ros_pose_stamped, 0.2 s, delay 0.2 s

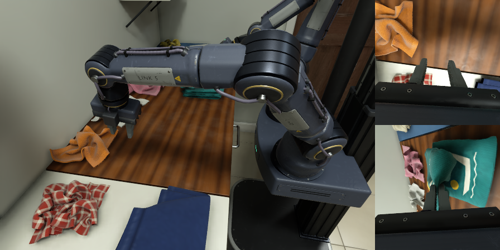R 383 -283 935, 74 0 -67, -67 0 -74, 4. L 583 270 951, 17 -21 -96, -99 -2 -17, 40. Base. Camera 286 719 1349, 18 -78 -61, -98 -21 -3
right_pose: {position: {x: 0.3834, y: -0.2826, z: 0.9350}, orientation: {x: -0.648, y: 0.645, z: -0.287, w: 0.286}}
right_gripper: {position: 0.0040}
left_pose: {position: {x: 0.5826, y: 0.2703, z: 0.9509}, orientation: {x: 0.703, y: -0.699, z: 0.134, w: 0.016}}
left_gripper: {position: 0.0397}
base: {forward: 0.0000, left: 0.0000, turn_left: 0.000}

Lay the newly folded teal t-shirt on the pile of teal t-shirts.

right_pose: {position: {x: 0.3624, y: -0.2827, z: 0.9043}, orientation: {x: -0.649, y: 0.646, z: -0.285, w: 0.284}}
right_gripper: {position: 0.0030}
base: {forward: 0.0000, left: 0.0001, turn_left: 0.000}
